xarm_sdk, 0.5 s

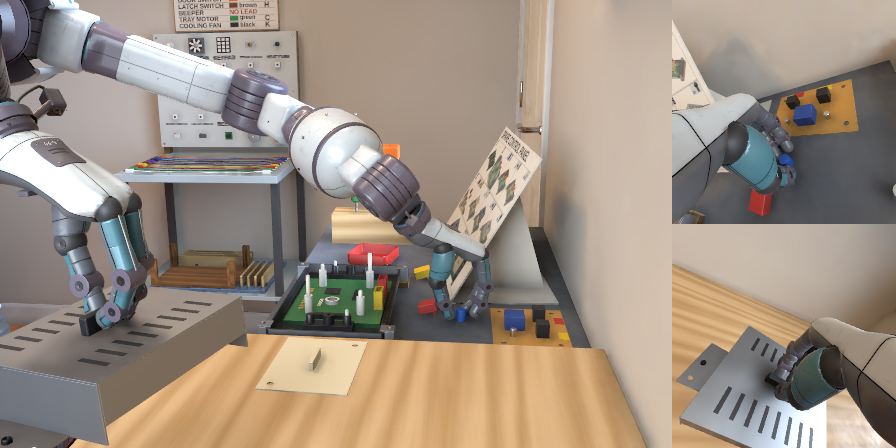R 580 -579 202, 7 -1 -100, 94 -34 7, 4, tips 21 48 153, 33 72 154, 9 73 154. L 911 21 -16, 4 2 -100, -86 -50 -5, 20, tips 22 -38 153, 34 -79 154, 9 -78 155. Base. Camera 910 -1203 448, -16 95 -25, 99 16 -2
right.set_servo_cartesian([580.5, -578.5, 202.5, 176.3, -0.9, 70.0])
right.set_gripper_position(27)
right.move_thumb(21.2, 48.0, 153.1)
right.move_index(33.2, 71.7, 153.8)
right.move_middle(8.7, 72.7, 153.6)
left.set_servo_cartesian([910.7, 21.3, -16.2, -177.1, -0.1, -59.7])
left.set_gripper_position(142)
left.move_thumb(21.9, -38.1, 152.9)
left.move_index(33.7, -79.2, 154.4)
left.move_middle(9.0, -77.6, 154.6)
base.move(0.0, 0.0, 0.0)

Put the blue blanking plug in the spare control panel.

right.set_servo_cartesian([580.3, -578.3, 203.5, 176.2, -0.9, 70.0])
right.set_gripper_position(0)
right.move_thumb(25.5, 77.0, 141.0)
right.move_index(30.5, 55.7, 146.9)
right.move_middle(7.9, 60.9, 148.6)
left.set_servo_cartesian([910.4, 21.8, -15.8, -177.1, -0.1, -59.7])
left.set_gripper_position(46)
left.move_thumb(21.3, -43.5, 152.9)
left.move_index(33.7, -70.5, 154.5)
left.move_middle(9.1, -68.0, 154.7)
